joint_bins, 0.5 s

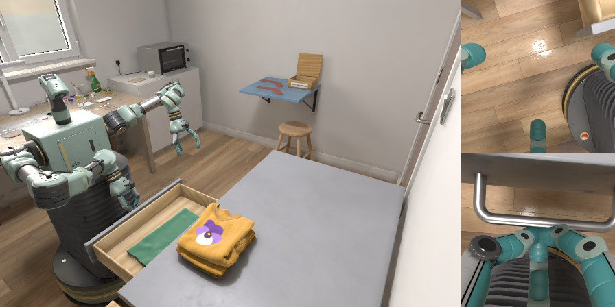R joints 95 9 -102 132 -153 112 23, 392 11 704, 45 4 -89, -36 -91 -22, 0, tips 0 -5 146, 5 4 147, -5 4 147. L joints 142 74 -123 130 -111 94 -49, 407 337 851, 37 -9 -93, 23 -96 19, 103, tips 0 60 147, 51 -30 147, -51 -30 147. Torso joints 121. Base. Camera 1262 -464 1483, -51 70 -50, 81 58 -2

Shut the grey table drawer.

128 136 125 104 127 110 109 65 128 128 128 128 128 128 128 128 128 128 128 128 128 128 128 128 186 128 128 128 128 128 128 128 128 128 128 128 128 128
